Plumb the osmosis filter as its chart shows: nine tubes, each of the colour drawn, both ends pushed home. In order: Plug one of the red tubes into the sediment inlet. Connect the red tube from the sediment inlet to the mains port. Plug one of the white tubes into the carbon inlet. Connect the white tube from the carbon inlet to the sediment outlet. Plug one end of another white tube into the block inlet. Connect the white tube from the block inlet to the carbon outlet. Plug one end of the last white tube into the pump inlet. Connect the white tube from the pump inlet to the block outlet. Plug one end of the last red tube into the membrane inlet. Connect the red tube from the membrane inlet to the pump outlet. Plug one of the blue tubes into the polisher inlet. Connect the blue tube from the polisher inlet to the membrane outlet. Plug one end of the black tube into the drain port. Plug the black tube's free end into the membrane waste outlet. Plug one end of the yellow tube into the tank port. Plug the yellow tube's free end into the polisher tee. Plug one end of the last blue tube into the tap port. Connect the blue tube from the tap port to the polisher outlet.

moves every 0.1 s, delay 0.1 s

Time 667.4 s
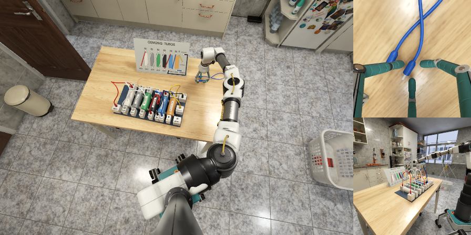C569 R547776435500600500502500400036t500476699i521512699m478512700e568673352

hold
hold
Rt500502500i498499500m503499500
Rt500505500i496497500m504497500
hold
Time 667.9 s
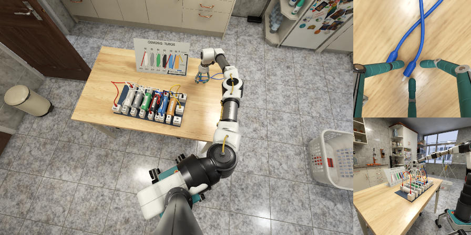C569 R547777435500600500502500400036t500476699i521512699m478513700e567674352

Rt500504500i496497500m504497500
Rt500504500i496498500m504498500
Rt500504500i496498500m504498500
Rt500504500i496498500m504498500
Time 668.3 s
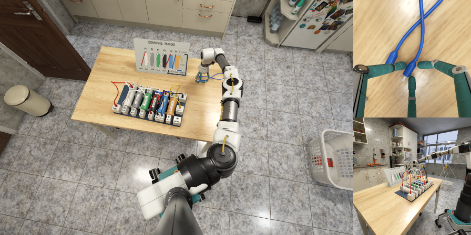C569 R547777435500600500502500400023t500483699i515509699m483510699e567674352

Rt500499500i496498500m504498500
Rt500501500i499499500m502499500
Rt500508498i492495497m509495497
Rt500515495i485491494m514491494
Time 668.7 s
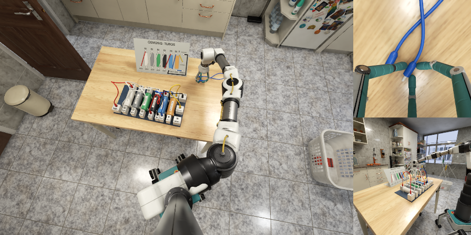C569 R547777435500600500502500400020t500482700i513508700m486509700e567674353

Rt500518493i481488491m518489492
Ri484487492m511490494
Rt500517494i486484492m508489496
Rt500512497i493487496m499492500
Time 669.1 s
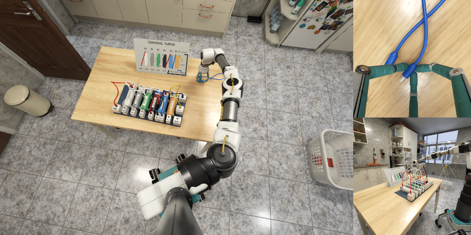C569 R547777435500600500502500400011t500485698i508509698m494507696e567674352

hold
Rt500514496i492485495m501491499
Rt500516495i490484494m504490497
Rt500518494i488482493m506488496
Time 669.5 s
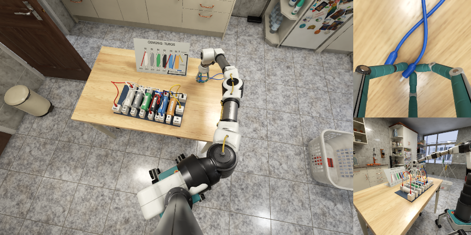C569 R547777435500600500502500400011t500485699i509508698m493506697e567674352

Rt500509497i494491497m503494498
Rt500501500i500501500m499500500
Rt500499500i501501500m498501500
Rt500498500i502501500
